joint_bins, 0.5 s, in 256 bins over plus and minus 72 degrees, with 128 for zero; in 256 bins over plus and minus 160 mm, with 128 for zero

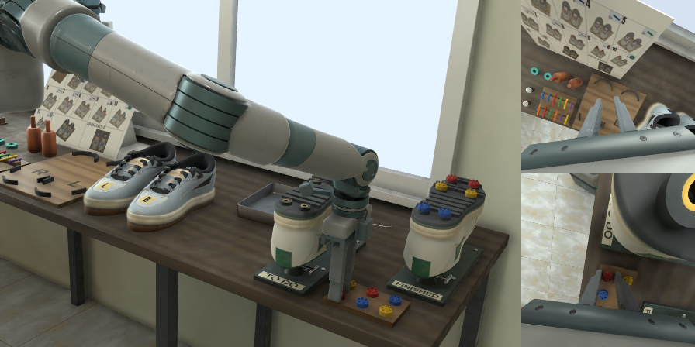R joints 33 78 -54 82 -98 69 71, 466 -672 26, 0 0 -100, 93 36 0, 31. L joints 87 68 -83 135 -87 94 -65, 426 329 260, 0 0 -100, 75 -66 0, 28. Torso joints 763. Base. Camera -356 -1381 637, 61 72 -33, 77 -63 6

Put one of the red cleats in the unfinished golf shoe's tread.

128 128 128 128 128 128 128 1 128 128 128 128 128 128 128 56 128 128 128 128
